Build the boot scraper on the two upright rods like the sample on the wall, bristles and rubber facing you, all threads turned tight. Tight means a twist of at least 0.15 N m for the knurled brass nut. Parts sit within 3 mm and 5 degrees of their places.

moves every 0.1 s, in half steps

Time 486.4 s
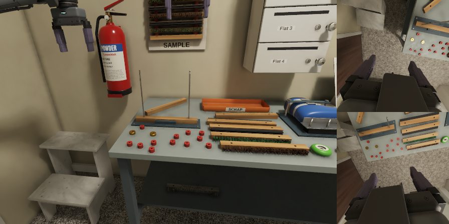C524 R513486393500600500599500486094e520380328 L417508414500600500599500486094e352481361

hold
R500494500 L500494500
R500480500e500482500 L500480500e500482500
R500464500e500464500 L500464500e500464500
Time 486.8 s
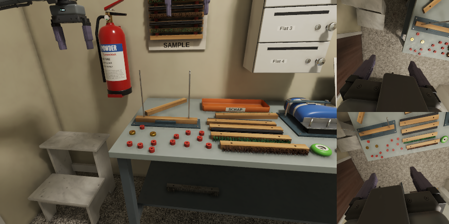C524 R513483393500600500599500486094e520378328 L417505414500600500599500486094e352480361

R501454502e500456500 L501454502e500456500
R500454500e499456498 L500454500e501458502
R500460500e500460500 L500460500e500460500
R500472500e500464504 L500472500e500462496
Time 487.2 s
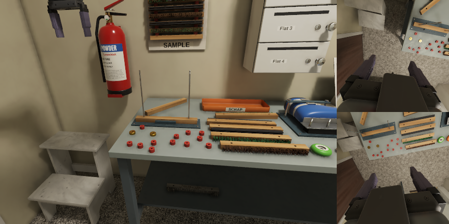C524 R513473393500600500599500486094e520368328 L417495415500600500599500486094e352470361

hold
hold
L499500498
hold
